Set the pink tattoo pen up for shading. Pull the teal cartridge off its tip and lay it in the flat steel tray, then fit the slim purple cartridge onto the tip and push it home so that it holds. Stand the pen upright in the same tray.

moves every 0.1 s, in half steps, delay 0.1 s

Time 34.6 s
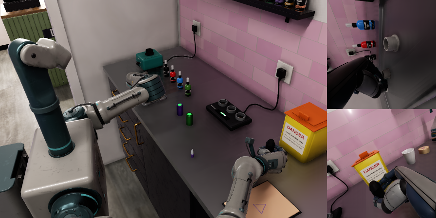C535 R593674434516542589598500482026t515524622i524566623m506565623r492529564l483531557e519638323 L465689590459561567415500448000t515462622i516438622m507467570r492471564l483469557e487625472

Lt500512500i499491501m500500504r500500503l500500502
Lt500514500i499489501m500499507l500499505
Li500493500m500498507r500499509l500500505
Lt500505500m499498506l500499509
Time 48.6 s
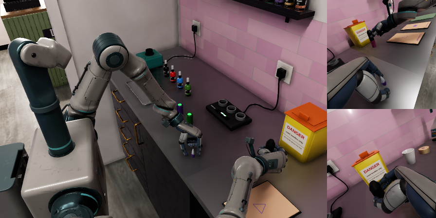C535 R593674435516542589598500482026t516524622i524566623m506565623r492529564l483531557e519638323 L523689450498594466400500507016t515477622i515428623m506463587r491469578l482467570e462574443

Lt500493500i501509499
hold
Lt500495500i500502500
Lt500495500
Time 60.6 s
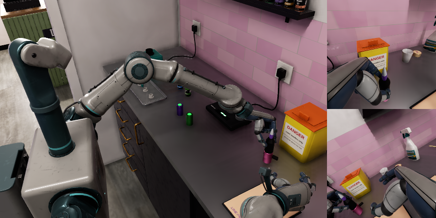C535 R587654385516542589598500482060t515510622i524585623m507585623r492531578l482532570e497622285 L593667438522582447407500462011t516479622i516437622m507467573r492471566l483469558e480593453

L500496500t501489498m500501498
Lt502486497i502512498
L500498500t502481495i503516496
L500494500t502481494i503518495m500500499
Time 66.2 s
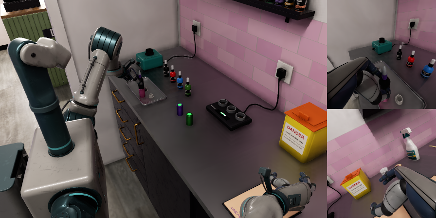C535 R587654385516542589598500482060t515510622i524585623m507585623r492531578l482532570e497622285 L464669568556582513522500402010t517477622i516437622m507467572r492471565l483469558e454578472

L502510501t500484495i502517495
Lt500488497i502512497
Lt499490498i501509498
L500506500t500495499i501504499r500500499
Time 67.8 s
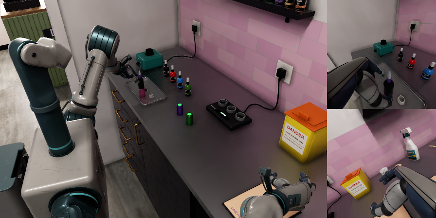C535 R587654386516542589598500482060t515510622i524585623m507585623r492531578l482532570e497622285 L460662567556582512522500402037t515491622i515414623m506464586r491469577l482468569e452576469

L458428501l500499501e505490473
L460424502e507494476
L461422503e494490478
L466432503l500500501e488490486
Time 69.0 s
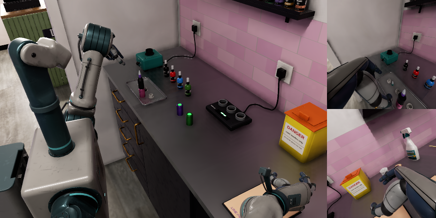C535 R587654385516542589598500482060t515510622i524585623m507585623r492531578l482532570e497622285 L446637568556582512522500402037t515491622i515414623m506464587r491468578l482468570e449571461

hold
hold
hold
hold
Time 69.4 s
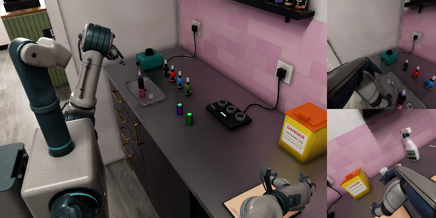C535 R587654385516542589598500482060t515510622i524585623m507585623r492531578l482532570e497622285 L446637568556582512522500402037t515491622i515414623m506464587r491468578l482468570e449571461

hold
hold
hold
hold
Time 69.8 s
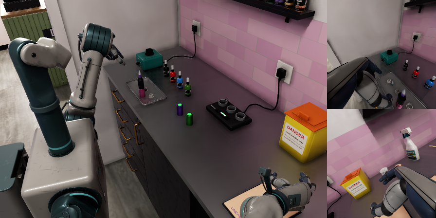C535 R587654385516542589598500482060t515510622i524585623m507585623r492531578l482532570e497622285 L446637568556582512522500402037t515491622i515414623m506464587r491468578l482468570e449571461

hold
hold
hold
hold
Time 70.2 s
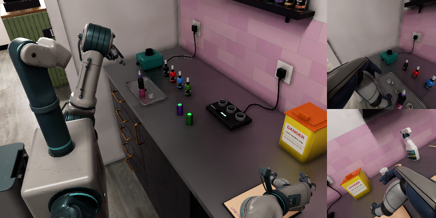C535 R587654385516542589598500482060t515510622i524585623m507585623r492531578l482532570e497622285 L446637568556582512522500402037t515491622i515414623m506464587r491468578l482468570e449571461

done
